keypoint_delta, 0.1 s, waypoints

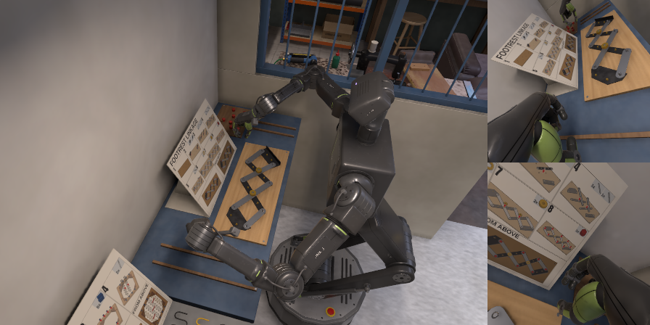R 37 1051 1213, 1 100 0, -92 0 39, 24, tips 15 27 124, 24 66 126, 6 66 125, -10 40 66, -22 39 60. L -88 1030 630, 0 100 0, 17 0 -99, 18, tips 17 -24 106, 17 -70 108, 6 -43 74, -10 -40 66, -21 -39 60. Base. Camera 1950, 3 71 70, 100 -4 0

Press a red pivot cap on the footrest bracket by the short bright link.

R480500600501500502499500498t500500501i500499500m500499500r500501499l500500499 L499500500503500496501500504t500501500i500499500m500500500r500500500l499499499 B500500500
